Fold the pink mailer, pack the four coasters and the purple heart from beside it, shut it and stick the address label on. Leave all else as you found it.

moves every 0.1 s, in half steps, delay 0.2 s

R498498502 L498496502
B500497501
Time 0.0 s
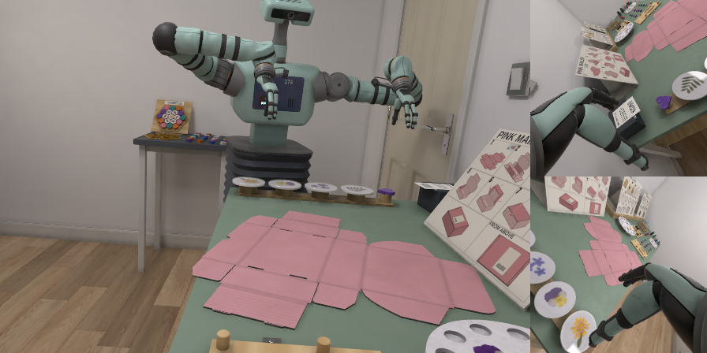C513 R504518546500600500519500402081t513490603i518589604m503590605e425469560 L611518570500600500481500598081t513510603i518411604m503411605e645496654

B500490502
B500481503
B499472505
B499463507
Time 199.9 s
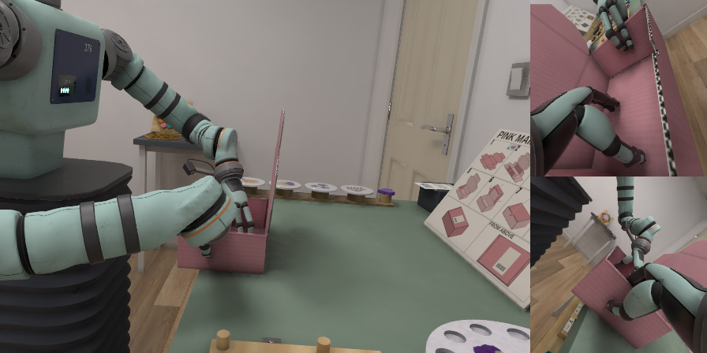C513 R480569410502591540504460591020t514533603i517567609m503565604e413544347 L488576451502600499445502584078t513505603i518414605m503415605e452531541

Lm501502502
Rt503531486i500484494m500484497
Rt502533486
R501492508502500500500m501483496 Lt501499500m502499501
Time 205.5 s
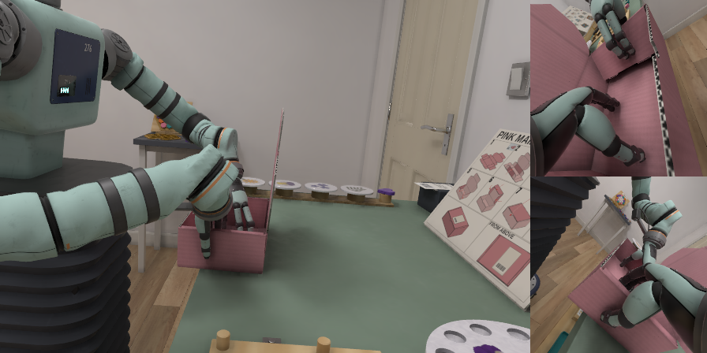C513 R479569415501598520505480598040t512516605i517567605m504569605e419541347 L488575451502600499446502584077t513503603i518414605m503414605e452531541

Rt500504500m500501500
Ri500501500
hold
hold
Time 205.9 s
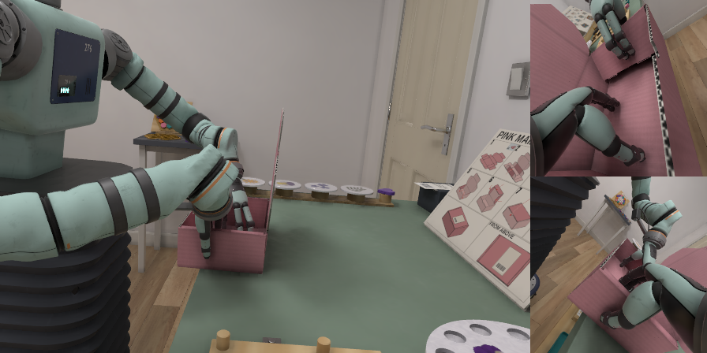C513 R479569415501598521505479598041t512515605i517567605m504569605e419541347 L488575451502600499446502584077t513503603i518414605m504414605e452531541

hold
R500498502496500500500
R500498502494500501500t501513498i500495500m500498500
R500500504494500501500t502525493i500487498m500494499 Lm499498501
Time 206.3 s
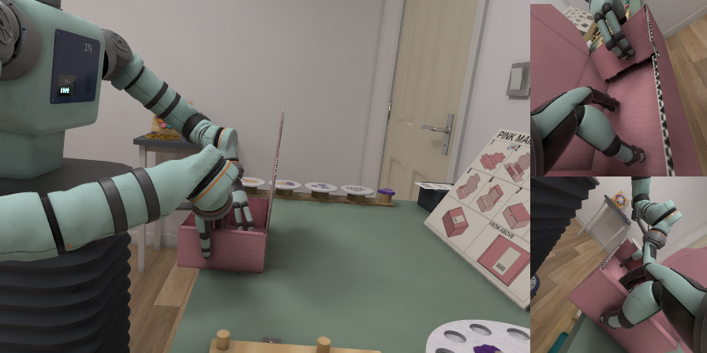C513 R479569415501598519505481598042t512515605i517568605m504570605e420541347 L488575451502600499446502584077t513503603i518414605m504414605e452531541

R500500504494500501500t504536487i500479496m500489498
R500500504496500500500t504538484i500480495m500490498
R501500506496500500500t504537483i500485496m500491498 Lm500497501
R501498506496500500500t503533484i499488497m500493499
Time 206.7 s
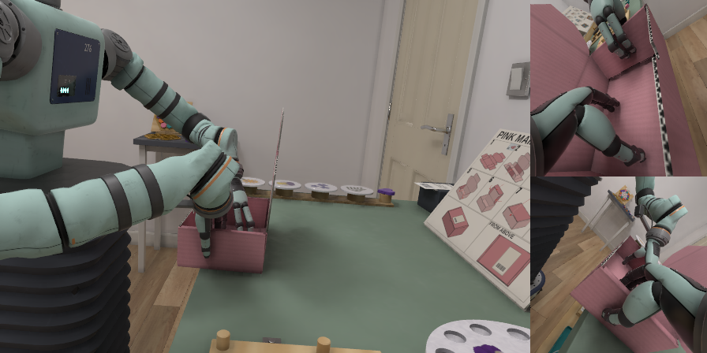C513 R479570414501599515505485599019t514525603i518554603m504560603e421540346 L488575451502600499446502584076t514504603i518414605m502416605e451531541

R500498504496500500500i499487496 Lm502495501
R500500504496500500500 Lm503494501
R500500502496500500500t502531484
R500502500494500501500
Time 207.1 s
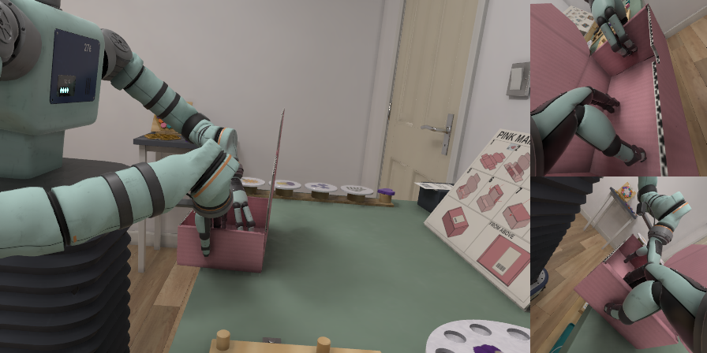C513 R479570414501599512505488599016t514528603i517556604m504557603e422539346 L488575451502600499445502584076t515503603i518414605m502416605e451531541

Ri500485495 Lm503494501
R500502498496500500500 Lt501500500m503494500
R500504496494500501500
R502504498494500501500 Lm503494500
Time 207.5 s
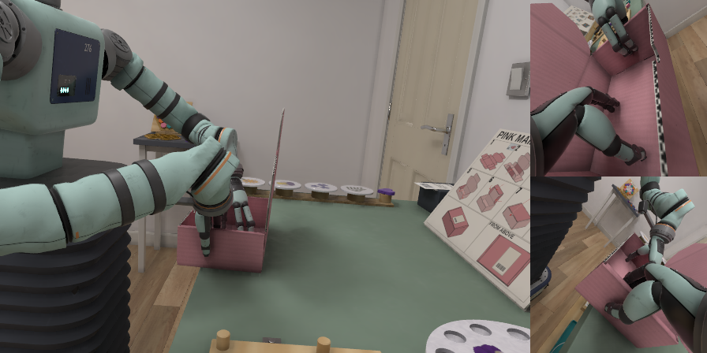C513 R479570414500600509505491599015t514529603i517556604m504557603e422539345 L488575451502600499445502584076t515503603i518414605m503415606e451531541

R502504496494500501500t502528485m500495498 Lm503494500
R500504496494500499500
R500504496494500499500
R501504494496500500500 Lm502496500
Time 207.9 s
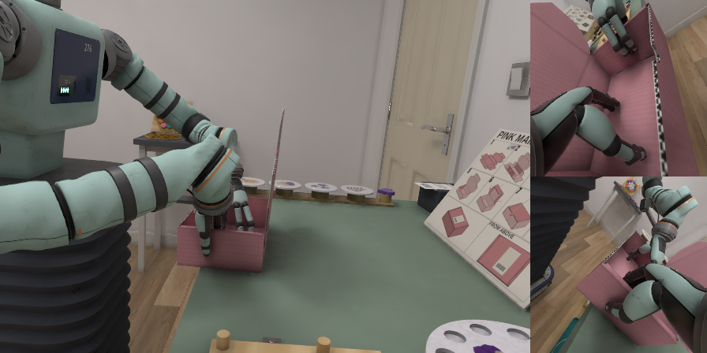C513 R479570413501600506505494600015t514530603i517557604m504558603e423538345 L488575451502600499445502584076t515502603i518414605m504413605e452531541

R501504494500500500500
R499504494508500499500 Lt500501500
R499504494514500501500t501526486m500493498 Lm501498501
R501502492520500500500
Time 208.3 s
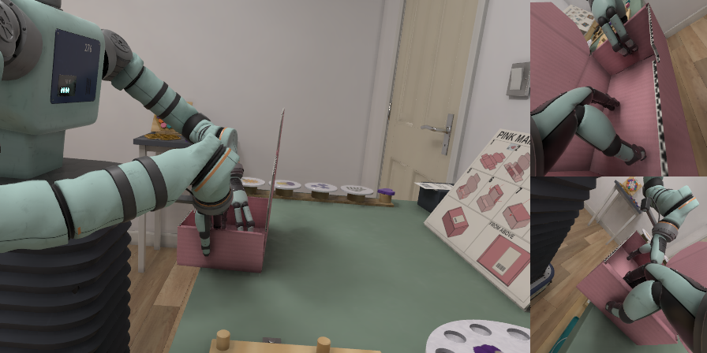C513 R479570413501599511505489599015t514531603i517558604m504558603e422538345 L488575451501600499445501584077t515503603i518414605m504412605e452531541

R501502492524500497500 Lm501499501
R501500492524500497500
R501498492526500497500
R499498494526500497500t501523488i500481494m500491496e477520514 Lm501500500
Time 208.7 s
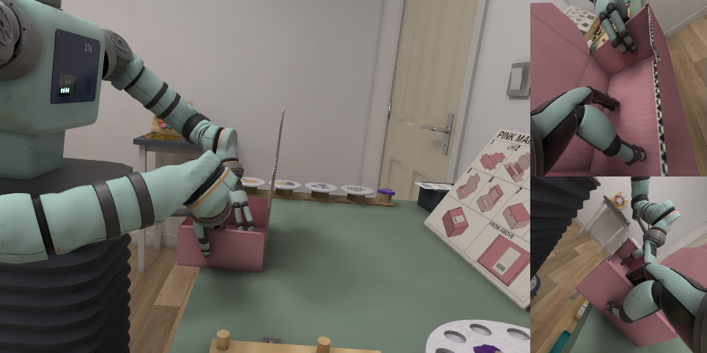C513 R479570412501597526505474596013t513533602i517558604m504559604e417541346 L488575451502600499445502584077t515503603i518414605m504413605e452531541

R500498496522500498500t501525488i499478493m500488496
R500496498512500499500 Lt499500500
Rm501488495 Lm500500501
Lm501501501
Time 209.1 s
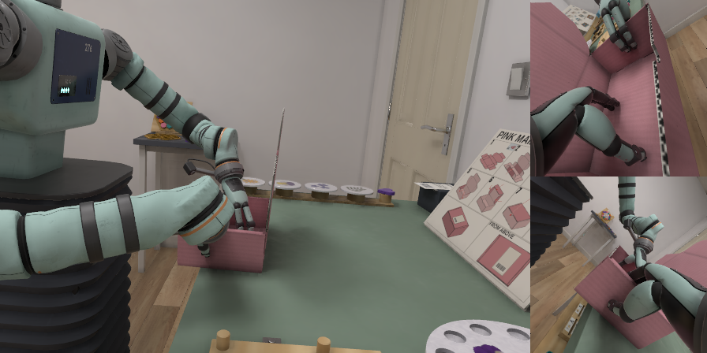C513 R479570412502591540505459591009t513534602i516555605m503556603e413545348 L488576451501600499445501584077t515503603i518414605m504413605e452531540

Lm501501501
Rt502525486
Lm501502501
hold
Lm501503502
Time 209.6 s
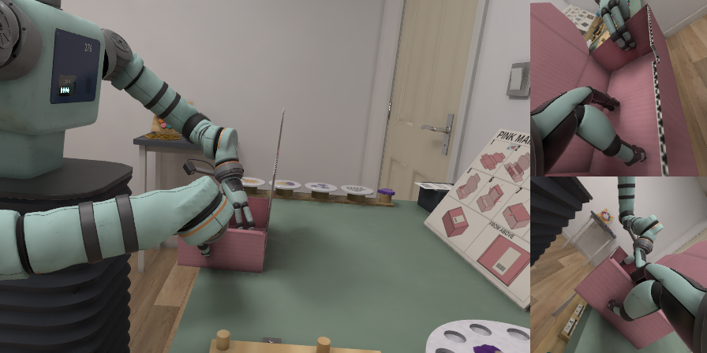C513 R479570412502592540505460592007t513534602i516554604m504554603e413544348 L488575451501600499445502584077t515503603i518414605m503413605e452531540

hold
hold
Lt499499500m501503502
Lm501504501
hold
Rt502524487i501484494
Lm501505501
hold
hold
Lt498499500
Lm501506502
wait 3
Lm502507501
